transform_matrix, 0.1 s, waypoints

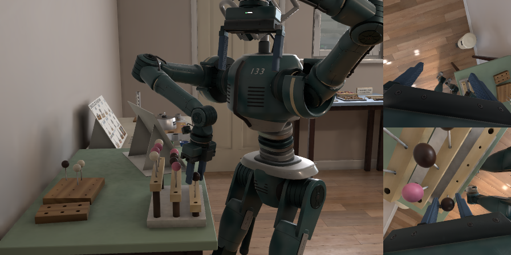R 329 -4 132, 4 -20 -98, -99 -17 -1, 40. L 451 352 508, 20 8 -98, 42 -91 1, 110. Base. Camera 1102 1010 567, -59 -78 -21, -80 60 -2
right matrix: 0.161 -0.986 0.041 0.329 -0.966 -0.166 -0.198 -0.004 0.202 -0.008 -0.979 0.132; gripper: 0.040
left matrix: 0.885 0.423 0.197 0.451 0.415 -0.906 0.082 0.352 0.213 0.009 -0.977 0.508; gripper: 0.110
base: 0.000 0.000 0.000

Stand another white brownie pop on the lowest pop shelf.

right matrix: 0.166 -0.986 0.032 0.329 -0.964 -0.169 -0.207 -0.004 0.209 0.004 -0.978 0.142
left matrix: 0.887 0.417 0.196 0.451 0.408 -0.909 0.084 0.351 0.214 0.006 -0.977 0.508
base: 0.001 0.000 0.000
